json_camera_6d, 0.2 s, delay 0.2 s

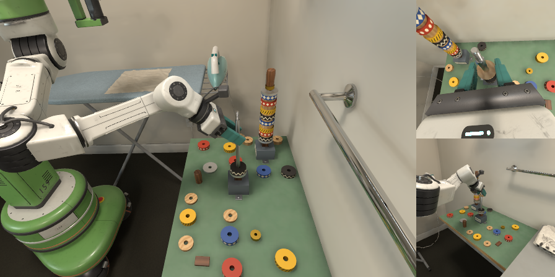R 86 -11 658, 78 44 45, 11 61 -79, 41. Base. Camera 640, -9 -78 -62
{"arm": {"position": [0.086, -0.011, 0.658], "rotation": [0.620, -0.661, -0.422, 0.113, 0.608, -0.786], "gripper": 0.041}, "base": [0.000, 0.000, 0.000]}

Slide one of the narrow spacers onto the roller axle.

{"arm": {"position": [0.094, 0.061, 0.715], "rotation": [0.620, -0.661, -0.423, 0.112, 0.608, -0.786], "gripper": 0.031}, "base": [0.000, 0.000, 0.000]}
